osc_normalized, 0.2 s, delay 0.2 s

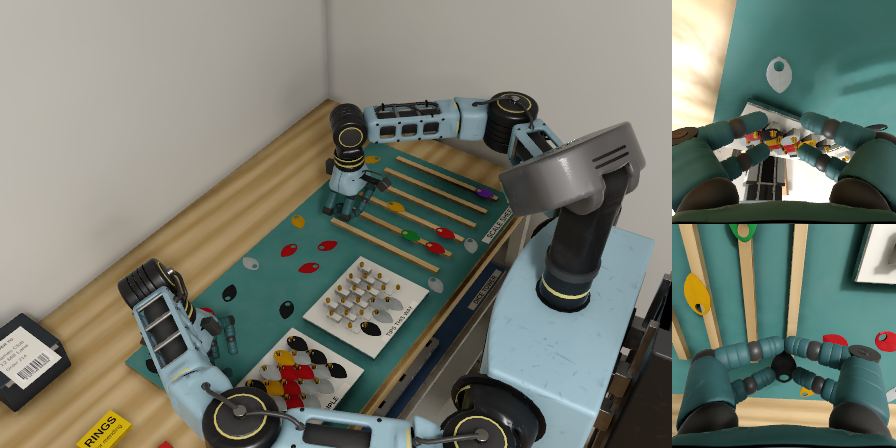R 521 -273 50, -2 -1 -100, 4 100 -1, 0, tips 19 -7 108, 19 7 108, -19 16 109, -19 -17 109. L 516 169 55, -38 -18 -91, 42 -91 0, 28, tips 19 22 109, 19 -22 109, -19 -22 109, -19 22 109. Base. Camera 6 647 1023, 37 -62 -69, -87 -50 -2

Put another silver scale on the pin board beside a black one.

[-0.251, 0.154, -0.001, -0.010, -0.004, -0.018, 0.99, 0.000, 0.000, 0.000, 0.000, 0.000, 0.000, 0.000, 0.000, 0.000, 0.000, 0.000, 0.000, -0.002, 0.001, -0.015, -0.004, 0.005, 0.000, 0.50, 0.000, 0.000, 0.000, 0.000, 0.000, 0.000, 0.000, 0.000, 0.000, 0.000, 0.000, 0.000, 0.000, 0.000, 0.000]
